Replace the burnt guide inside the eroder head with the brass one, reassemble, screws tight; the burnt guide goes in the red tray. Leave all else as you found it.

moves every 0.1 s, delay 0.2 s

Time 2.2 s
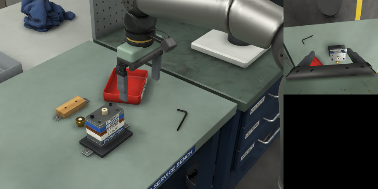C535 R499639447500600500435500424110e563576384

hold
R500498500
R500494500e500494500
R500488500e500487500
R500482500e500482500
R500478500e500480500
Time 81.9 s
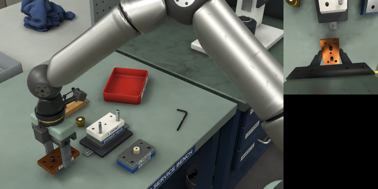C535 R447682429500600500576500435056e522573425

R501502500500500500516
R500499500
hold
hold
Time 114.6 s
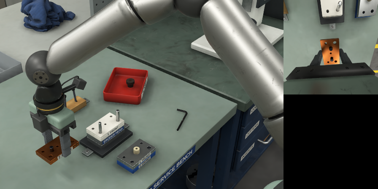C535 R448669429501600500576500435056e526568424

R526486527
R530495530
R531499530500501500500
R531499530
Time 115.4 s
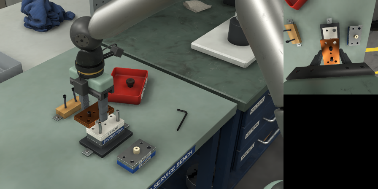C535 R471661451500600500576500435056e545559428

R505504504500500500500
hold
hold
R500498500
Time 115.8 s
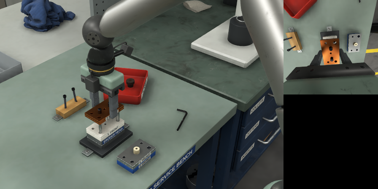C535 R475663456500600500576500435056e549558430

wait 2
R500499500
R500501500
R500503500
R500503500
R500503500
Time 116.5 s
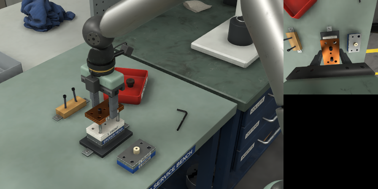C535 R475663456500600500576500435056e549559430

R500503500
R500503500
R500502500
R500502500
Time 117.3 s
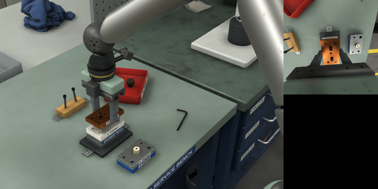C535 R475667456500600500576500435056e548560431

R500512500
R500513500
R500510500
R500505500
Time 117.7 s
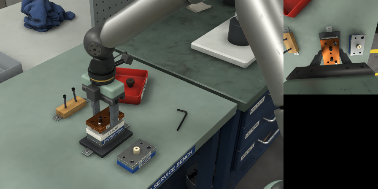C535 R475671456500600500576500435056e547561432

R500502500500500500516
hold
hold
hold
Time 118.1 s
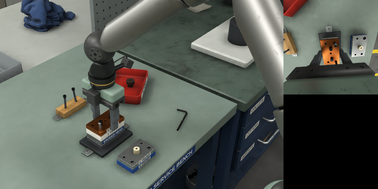C535 R475673456500600500576500435071e546563433

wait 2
R500489500
R501478499500501500505
R505474495500511501500e512485490
R510476490499522500509
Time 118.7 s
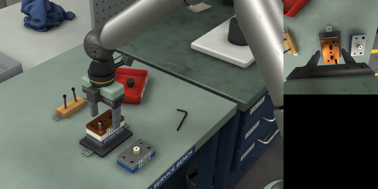C535 R475670456500600500576500434072e546562432

R516485486499531500500
R518495483500538500508
R519500483500540499500
R519500483500540499507
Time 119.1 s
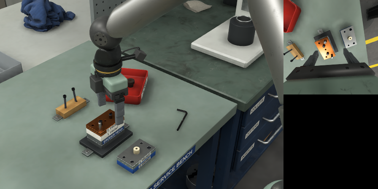C535 R481662451499600500546500411092e551554425

R519500482500541500500
R519500482500541500508
R519502483499540500500
R518506483499539500500
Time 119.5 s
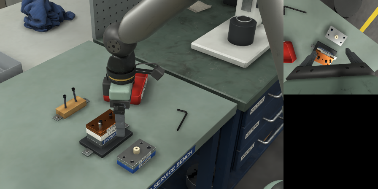C535 R489662443500600500485500401107e552546414

R514518487500530500500
R509529492500518500500
R504529497499508500500
R501521499
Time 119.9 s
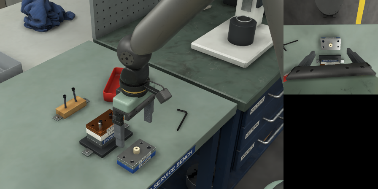C535 R496667437499600500439500421108e552543407

R500511499500500500500
hold
hold
hold
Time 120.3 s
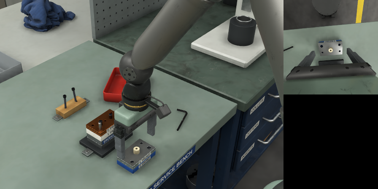C535 R496675436499600499435499424108e548546411

hold
R500508501
R500517501
R499521500
R500521500
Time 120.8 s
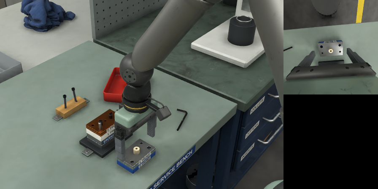C535 R496677436499600499435499424108e547547411

R500518500
R500513500e494507507
R500506500e498504504
R500502500e499501501
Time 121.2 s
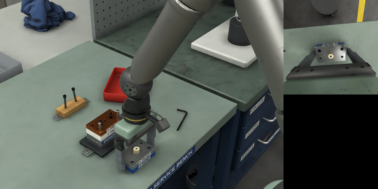C535 R496686436500600499435499424108e542551415

hold
R500500500500500500467
hold
hold
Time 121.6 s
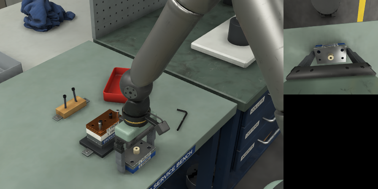C535 R496687436499600499435499424105e541552417

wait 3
R500492500
R500482500
R500471500
R500463500
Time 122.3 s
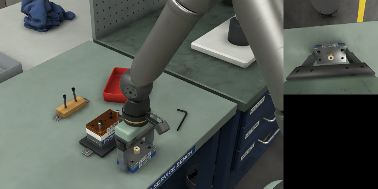C535 R496686436500600499435499424092e542552416

R499459500
R498460502
R489467510
R479476519
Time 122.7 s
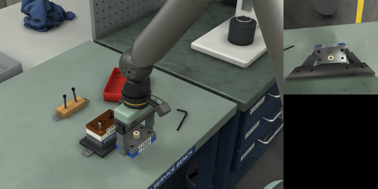C535 R496671436499600499435499424092e550545409

R472488526500500499500
R469496529
R469499529501501500500
R472499526e484518520
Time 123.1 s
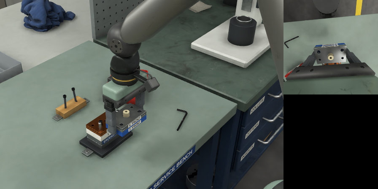C535 R488661443500600499435500424092e550545410

R479502518
R488506511
R495504504
hold
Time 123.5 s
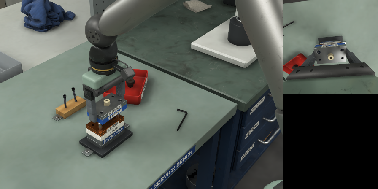C535 R476662455500600500435500424092e542553418

R500498500
hold
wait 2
R500500500
R500501500
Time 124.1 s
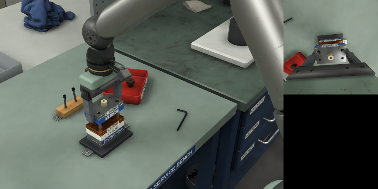C535 R475663456500600500435500424092e541554419

R501502500
R501503500
R500503500
R500503500
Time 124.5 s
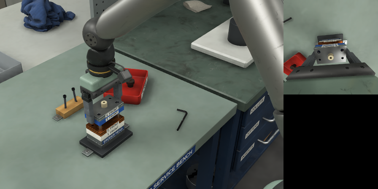C535 R475664456500600500435500424092e541554420

R500503500
R500503500
R500503500
R500502500
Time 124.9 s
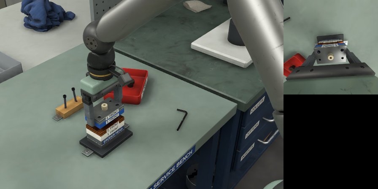C535 R475667456500600500435500424092e540555420

R500502500
R500503500
R500503500
hold
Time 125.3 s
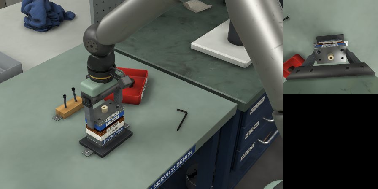C535 R475668456500600500435500424092e539556421

hold
hold
R500500500
R500502500
hold
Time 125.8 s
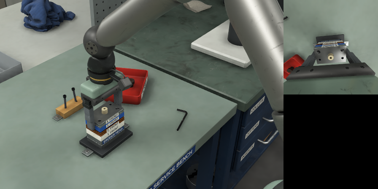C535 R475669456500600500435500424092e539556421

R500501500500500500516
hold
hold
hold
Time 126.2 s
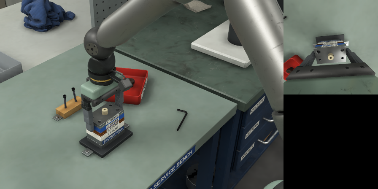C535 R475670456500600500435500424108e539557422

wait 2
R500489500
R500478501
R497473505
R491475513500501500496
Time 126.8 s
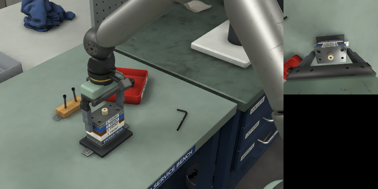C535 R475668456500600500435500424108e539556421

R483486525
R476497535499501500473
R473504540499502500500
R473507540500502500473
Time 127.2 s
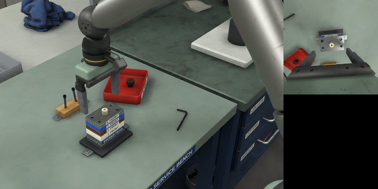C535 R471658462500600500434500425104e539556421

R474509539
R474509538501501500475
R475509537501502500500
R477509534501502501495
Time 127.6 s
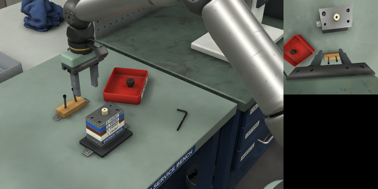C535 R459661480500600499432500426054e529572431

R484511524
R492512512
R497508505500500500500
hold
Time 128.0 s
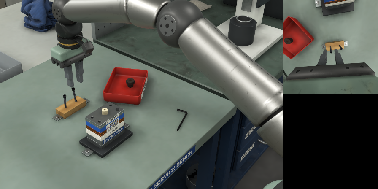C535 R450666494500600500431500428025e519593437

hold
hold
hold
R497504501504500500495
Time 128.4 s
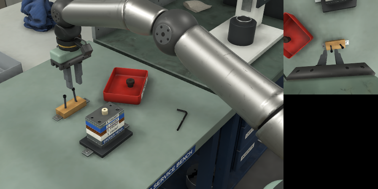C535 R449668495500600499431500428025e518596438

R494508501507500500500
R496510500505500500500
R499508501
R501505501
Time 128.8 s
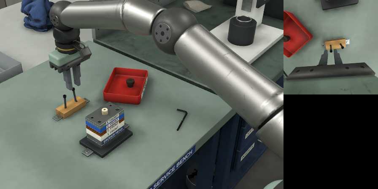C535 R448669495500600505431504428020e517595436

hold
hold
R500499500500500500496
hold
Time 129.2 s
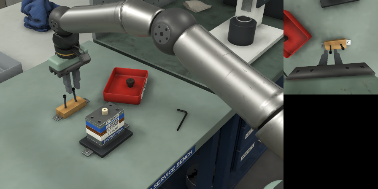C535 R448672495500600506431505428020e517595436

R500500500500500500482
hold
hold
R500500500
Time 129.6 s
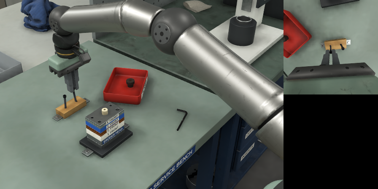C535 R448672495500600506431505428009e517595436

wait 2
R499492500
R499484500500499500500
R501479498500492500500
R504479494498482499500
R510479488497468499500
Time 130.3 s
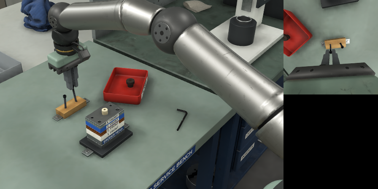C535 R448668495500600506431505428009e517594436

R516479484496456500500e526472505
R519478482495451501500e530472506
R518479482495450501500e528476505
R517479481496449502500
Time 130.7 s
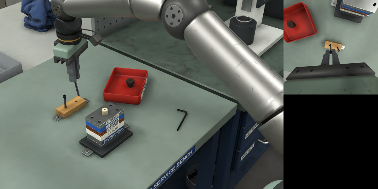C535 R452659490499600502471502404009e524584436

R518479481496449503500
R518479482497449504500
R518480482497449505500
R518483481497449505500
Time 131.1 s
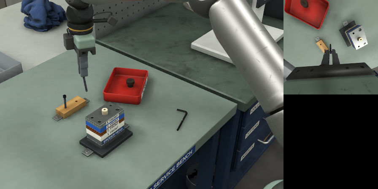C535 R460649482497600494547496412009e537574438

R519487481498450504500
R520492482499449502500e521493503
R521497482500449500500e518496503
R520500483500452500500e516496502
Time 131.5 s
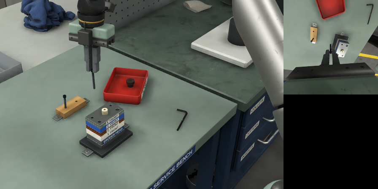C535 R468642474497599488595500470009e548567438

R518500484499457500500e513497502
R512504489498469499500
R507509494499482499500
R502507497
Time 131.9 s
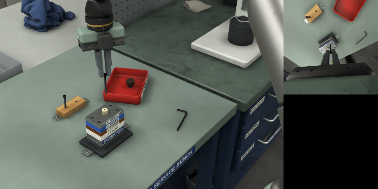C535 R477641466505599489591500541009e556565439

R501502499500499500500
R500500500
hold
hold
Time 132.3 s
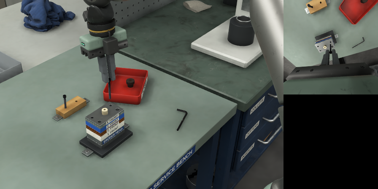C535 R479644464508599489583500556009e557566440

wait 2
R500505501500500500509
R500510501
R500511500
R500510500
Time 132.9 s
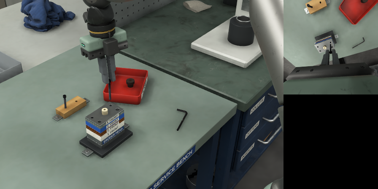C535 R479645465508599489583500555009e557566440

R500509500500500500509
R500508500
R500508500
R500508501
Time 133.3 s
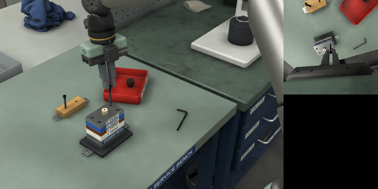C535 R479649465508599489583500556010e556567442

hold
R500501500
hold
hold
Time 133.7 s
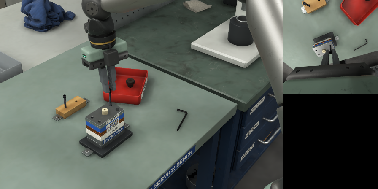C535 R479652465508599489583500556010e556569442

R500505500
R500510500
R500513500
R500513500
R500513500
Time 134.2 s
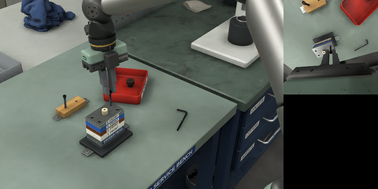C535 R479654465508599489583499556010e555569443

R500513500501500501500
R500510500504500503500
R501507499506500505500
R500505499507500505500
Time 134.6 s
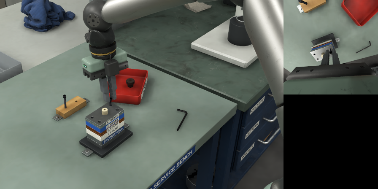C535 R478660465508599489583500556010e555571444

R499505500507500504500
R500503500504500503500
hold
hold
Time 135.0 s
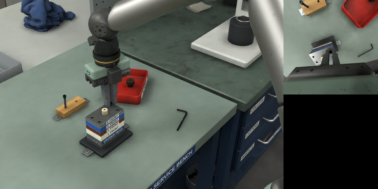C535 R478663464501600499583500556010e557567442

hold
hold
R500501499500525500490
R500501499500550500500
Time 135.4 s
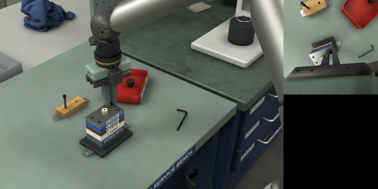C535 R478663464499600500583500556009e558567441

R500500500500557499500e489490488
R500500500499558499500
R500500500500558500500
R500500500500558500500
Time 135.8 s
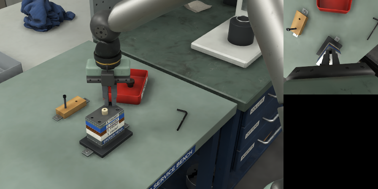C535 R479663464500600500599500488009e555563437

R500500500500558500500
R500500500500558500500
R500500500500558499500
R500500500500558499500
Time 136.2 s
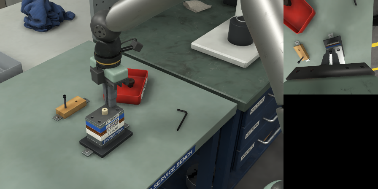C535 R479663464500600500553500415009e549559431

R500500500500558500500
R500500500500559500500e491496488
R500500500500559500500
R500500500500558500500
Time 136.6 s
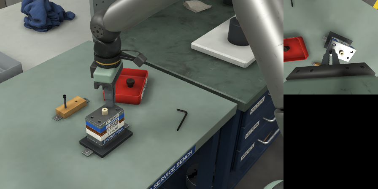C535 R479663464500600500467500406009e544556424

R500500500500558500500
R500500500500558500500
R500500500500558500500
R500500500500558500500
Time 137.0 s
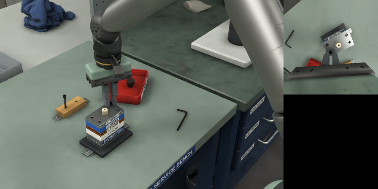C535 R479663464500600500406500467009e539555418

R500500500500558500500
R500500500500558500500
R500500500500559500500e490501490
R500500500500559500500
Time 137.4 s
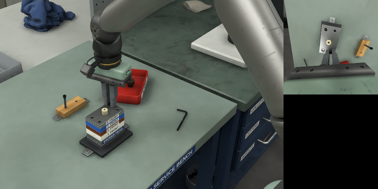C535 R479663464500600500415500553009e533554413

R500500500500558500500
R500500500500558499500
R500500500500558499500
R500500500500554500500
